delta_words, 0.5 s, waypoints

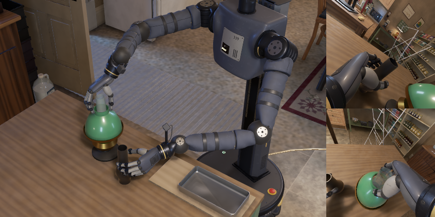R -243 1055 1338, 8 95 -30, -97 0 -24, 52, tips 15 12 124, 21 80 125, 4 80 125, -12 73 122, -28 75 109. L -152 1169 1176, -94 23 26, 27 0 96, 56, tips 15 -11 124, 21 -82 125, 4 -82 125, -12 -83 122, -28 -85 109. Camera 1288, 0 62 79, 100 0 0

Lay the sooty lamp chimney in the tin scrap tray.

R right 1 up 1 near 1 tipaway 0 open 1t500499500i500502500m500502500r500502500l500502500 L right 1 tipaway 0 close 12t500494500i500506500m500506500r500505500l500505500
